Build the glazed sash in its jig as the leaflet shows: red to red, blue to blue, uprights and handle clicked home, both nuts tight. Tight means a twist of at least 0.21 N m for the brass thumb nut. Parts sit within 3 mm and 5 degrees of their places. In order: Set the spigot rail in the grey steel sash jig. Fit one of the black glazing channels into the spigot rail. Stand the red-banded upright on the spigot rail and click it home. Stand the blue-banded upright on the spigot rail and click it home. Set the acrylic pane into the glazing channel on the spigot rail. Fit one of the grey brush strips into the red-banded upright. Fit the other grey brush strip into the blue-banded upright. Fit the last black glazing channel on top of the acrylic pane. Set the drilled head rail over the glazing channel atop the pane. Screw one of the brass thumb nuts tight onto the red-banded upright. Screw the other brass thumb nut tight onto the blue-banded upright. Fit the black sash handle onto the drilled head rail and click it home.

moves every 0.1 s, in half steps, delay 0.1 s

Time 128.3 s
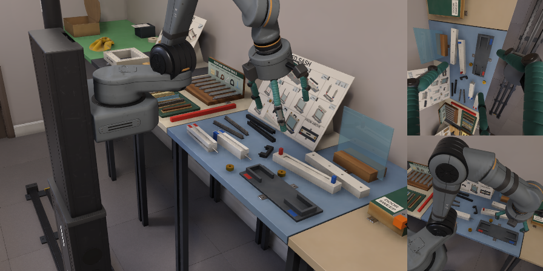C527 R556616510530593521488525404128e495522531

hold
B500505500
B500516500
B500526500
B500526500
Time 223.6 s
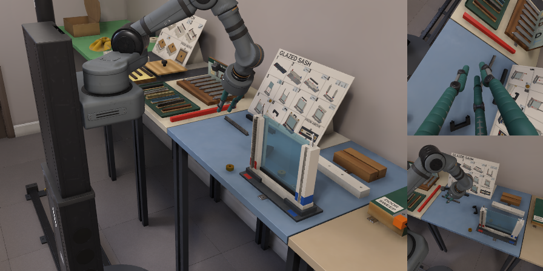C527 R525661625479585549479448583032e504553590

R542512558473450459500
R545516555475452457500
R546522549476454455500
R542528538480458456500
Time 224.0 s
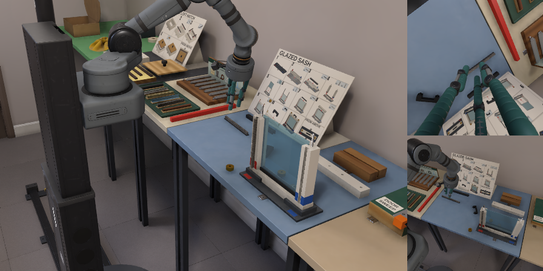C527 R534664638494597525437477574032e497552610

R535532529481464460500
R524528514485474469500
R513522506490482478500
R506514499
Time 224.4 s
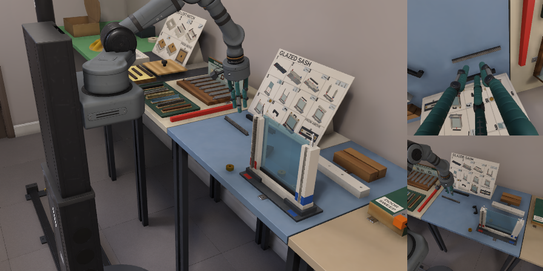C527 R541670644515598514418505557032e491554620

R502506498499498496500
hold
R498500498
R496506499499500504500
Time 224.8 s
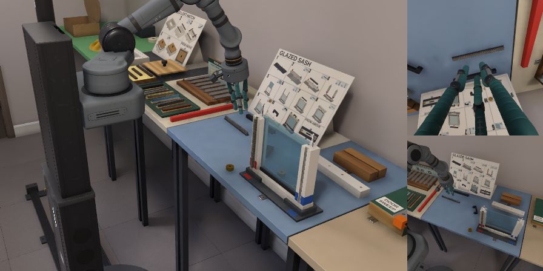C527 R542671644519597513417508555032e490555621

R492532499491500515500
R491558496483500525500
R493564495481500525500
R494558497487500518500
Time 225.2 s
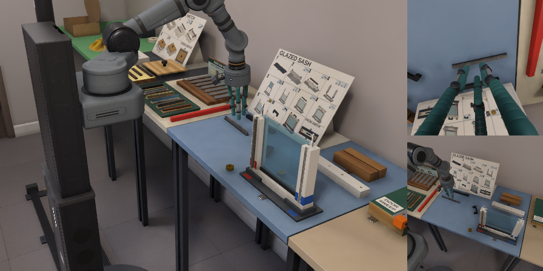C527 R540679644506600505416502555032e496561624

R494546499492500509500
R496534499e507536507
R500518500
R500506500
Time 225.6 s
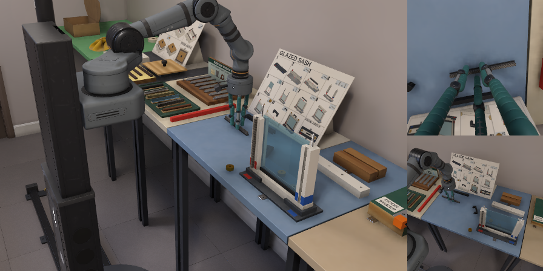C527 R539688643500600499416500555032e502571628

R500500500
R500500500500500500468
hold
hold
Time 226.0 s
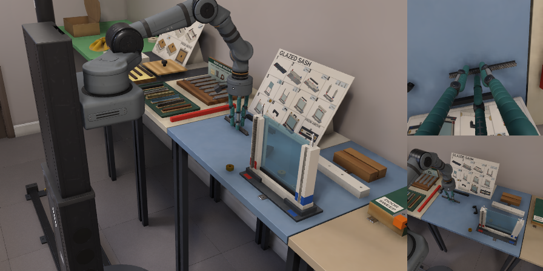C527 R539689643500600500416500555029e502572628

hold
hold
hold
hold
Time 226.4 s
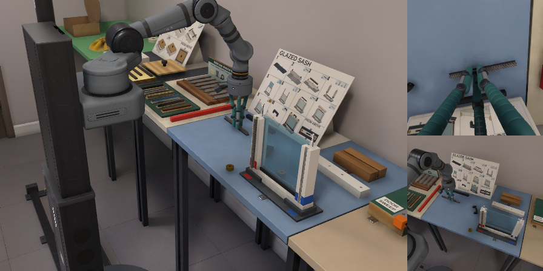C527 R539689643500600500416500555013e502572628

hold
hold
hold
R501468496508506499500
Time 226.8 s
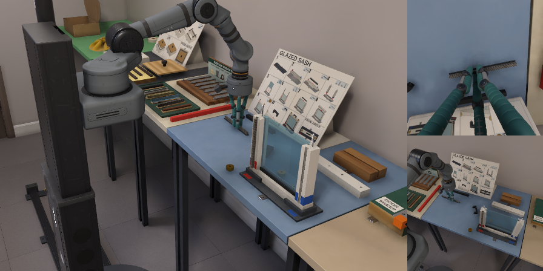C527 R539689643500600500416500555013e502572628

R502434490516514499500
R507414471527522495500
R513412452538528493500
R520416436542530491500
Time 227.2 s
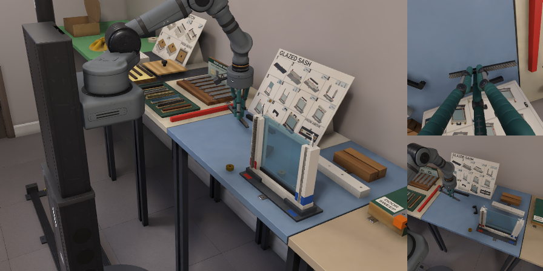C527 R540675639504599515424494564012e498561620

R523420429540530491500
R524426425538530491500
R524428421538528491500
R525430419538526491500
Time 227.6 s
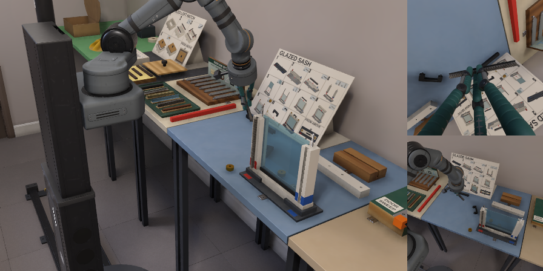C527 R545658624518590541439478576012e492549599

R527432418538526491500e481496415
R528438416538524491500e489502417
R526438413538522491500e493510417
R524440411538522493500e499512418
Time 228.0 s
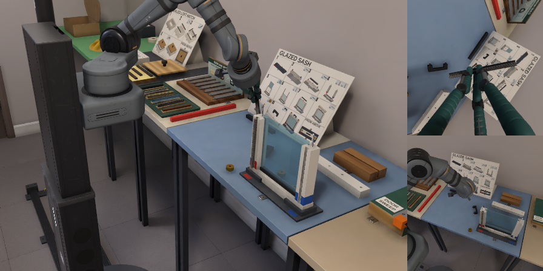C527 R550643605534573559451460577012e487547581

R525444409536522494500
R525448407535520496500
R523450405535520496500
R522454402535520498500
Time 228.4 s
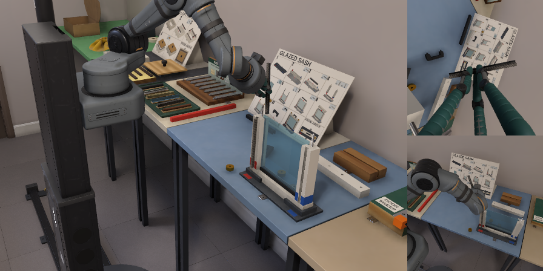C527 R556630585547554569461442572012e487550564

R520456402533518500500
R518460400533518500500
R519464398531518499500
R519468396530518501500
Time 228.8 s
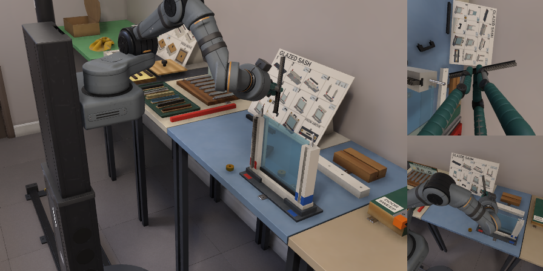C527 R560621564558537573470426561012e489555548

R517472395530518503500
R515476395528518503500
R515480393526518503500
R514486391526520505500
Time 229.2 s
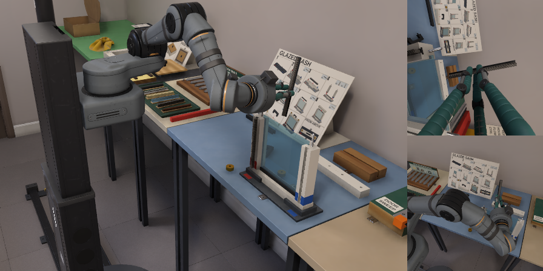C527 R564615541566523571479414547012e491562532

R514490391528520505500
R512496390528520505500
R512504390528522505500
R514512391528526505500
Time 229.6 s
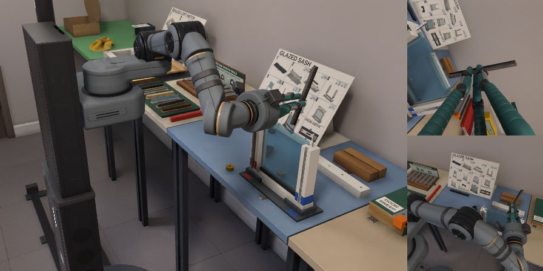C527 R566613517575512565489405530012e492571516

R516520399528526505500
R518526424526524505500
R519528453522522502500e498536487
R514520480512514500500
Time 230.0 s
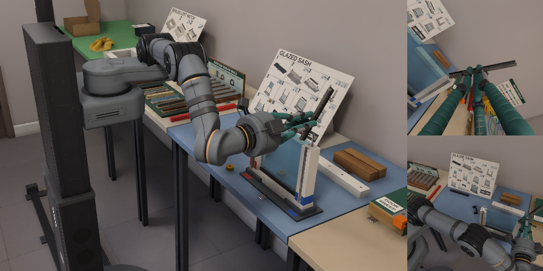C527 R570617497585502553495401512012e492580504

R507508497504506501500
hold
hold
R500508502
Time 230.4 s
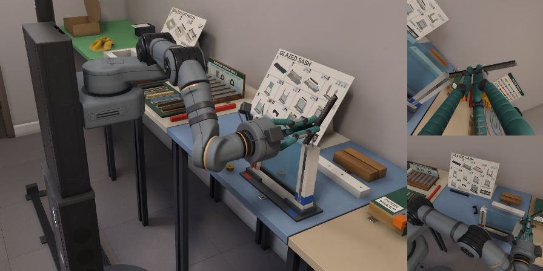C527 R571619496587500549496400508012e491583504

R502516502
R504516503
R504510501
R504506501498500500500
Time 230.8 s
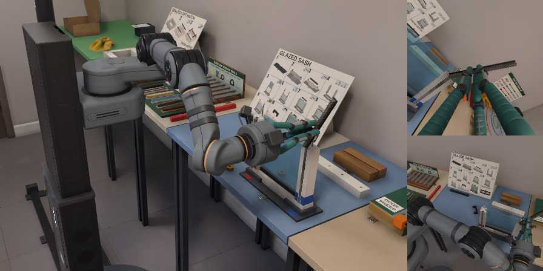C527 R572622496587500550496400508012e492585504

R506502501494500499500
R501500506487500494500
R496498513478500488500
R491498517472500485500
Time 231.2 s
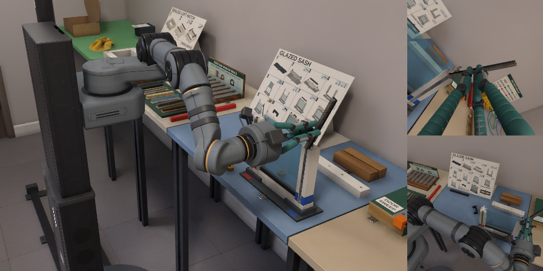C527 R572622497587501549493401515012e492585504

R490500521471500482500
R488504520471498482500
R489504518472498485500
R492506513478498488500
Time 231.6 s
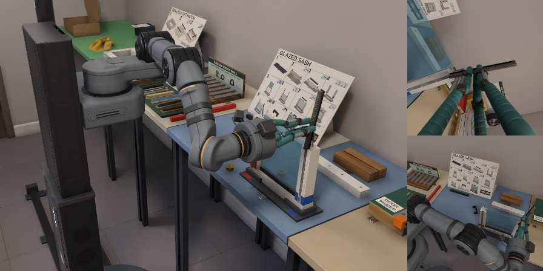C527 R569622501587501549481409536012e490585508

R494508509487500492500
R497508504494500497500
hold
hold
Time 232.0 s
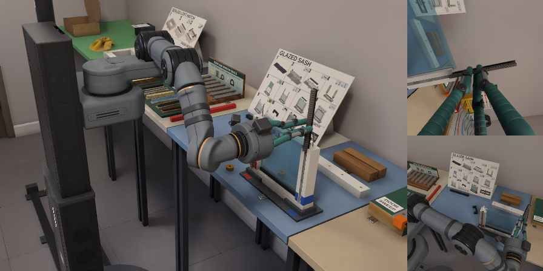C527 R568624503587501549476414544012e489586510

hold
R500522500
R500548500
R498562498
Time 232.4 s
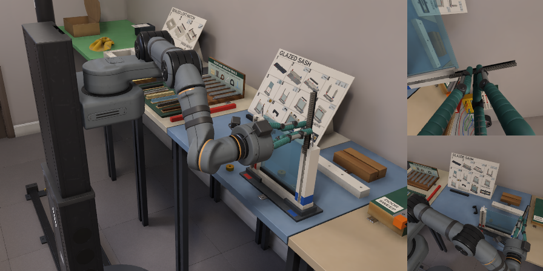C527 R568627503587501550476414544012e489587509

R498562498
R498566500
R500570502
R500574500
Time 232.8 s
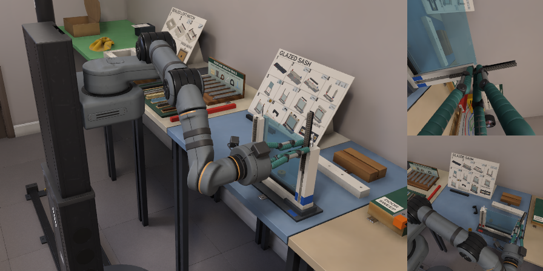C527 R568641503587501550476413544012e490598506

R500574498
R500572498
R500568500
R500556500
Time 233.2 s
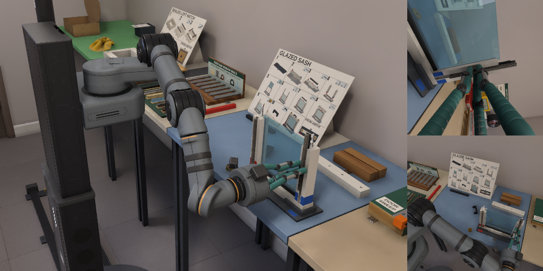C527 R568657502587501550475413544012e491611503

R500540500
R500520500
R498506500
hold
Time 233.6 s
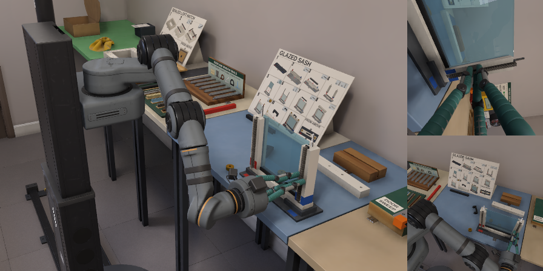C527 R568664502587501549476413544012e491619502

hold
R500500500
R500504500
R500508500
R500508500
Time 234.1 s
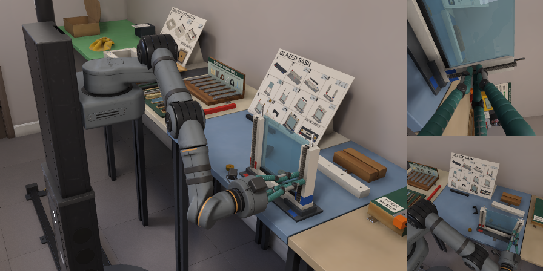C527 R568665503587501549476413544012e491619502

R500508498
R500510498
R500510500
R500500500500500500500
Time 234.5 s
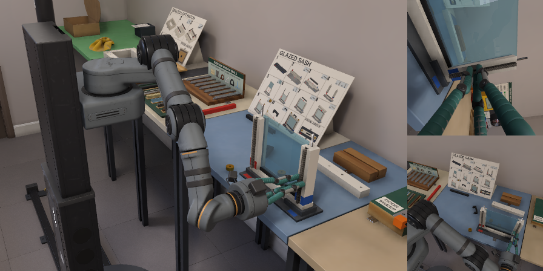C527 R568666502587501550476413544012e491621502

hold
hold
hold
hold
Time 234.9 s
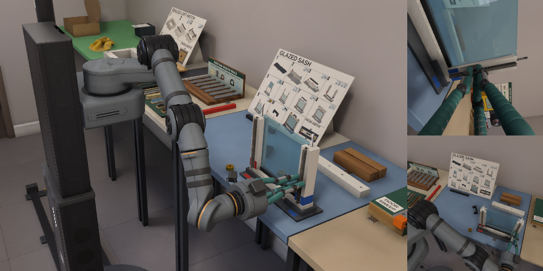C527 R568666502587501550476413544012e491620502

hold
R500500500500500500510
R500500502
hold
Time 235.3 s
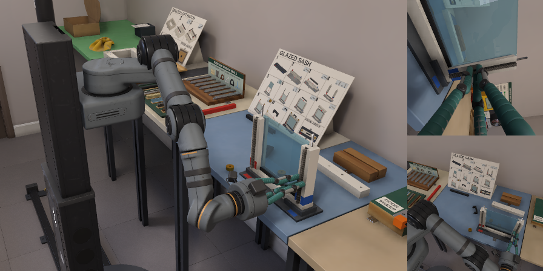C527 R568666502587501550476413544012e491620502

hold
hold
hold
R474500489498498502500
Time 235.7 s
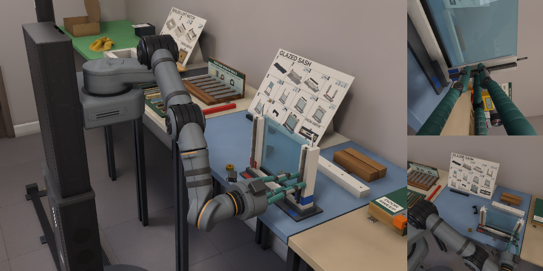C527 R568666503587501550476413544023e491620502

R444500482494496501519
R420498496485488503500
R410496526479478506500
R415494556476474508500
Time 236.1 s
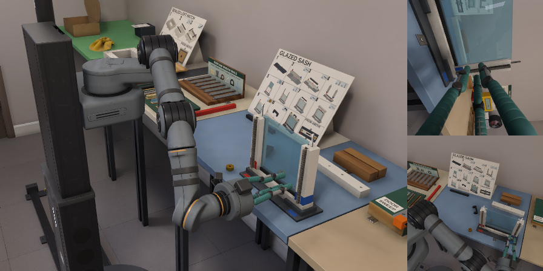C527 R555666501584507554475416549029e486618499

R423492576477472506500
R433490587477470506500
R440490595477470506500
R450492599477470506500
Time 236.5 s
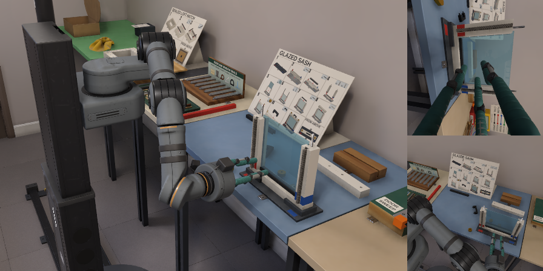C527 R539664518572522566469425558042e480604504

R455490602479470506500
R463490605479468504500
R471490606477468504500
R479490606477470504500
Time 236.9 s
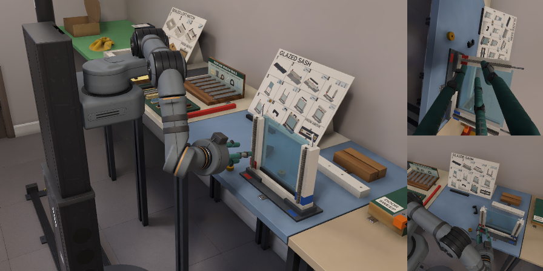C527 R530662539556536574459434563042e479589516

R485490607477470504500
R491490608475472502500
R499490606475474502500
R505492605475476502500
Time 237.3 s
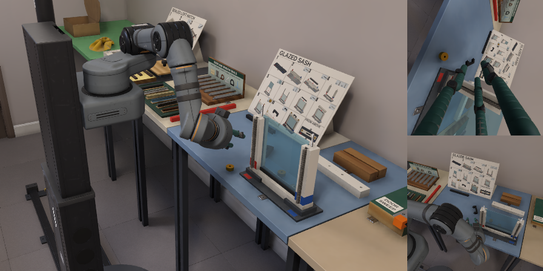C527 R528660562540551576447445565042e483574532

R514494604474476499500
R520494601474478497500
R525494600474480497500
R529496599472484497500
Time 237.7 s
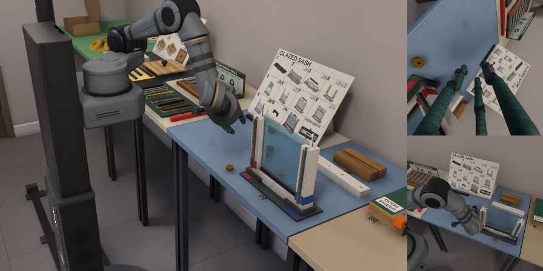C527 R531659585528566570436458565042e487562553

R533498596472486495500
R537500596472486495500
R542502593472488495500
R544504591472490495500
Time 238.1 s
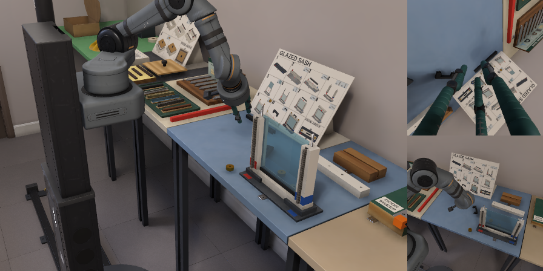C527 R539659606523579558428474564042e488554575

R547504590472490495500
R549508590470490497500
R551510589470492497500
R553514587470492497500
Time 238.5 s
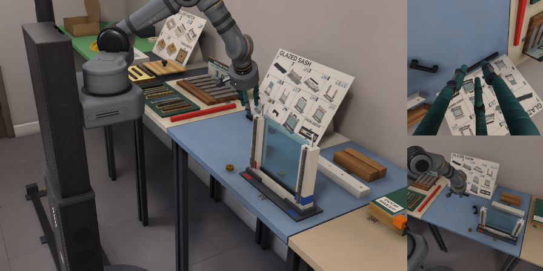C527 R549660626521589541422490562042e491552595

R552518585472492497500
R550526582472490497500
R545532575472490499500
R534534557476490500500
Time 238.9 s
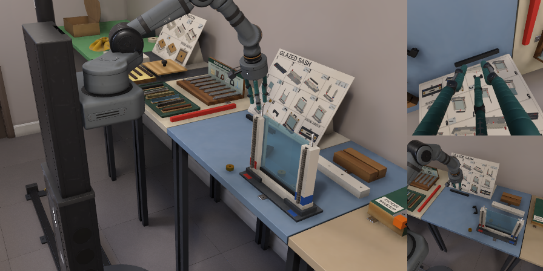C527 R560665644520596522417504556042e500556614

R524530535482492499500
R512518512
R502506500498500498500
hold
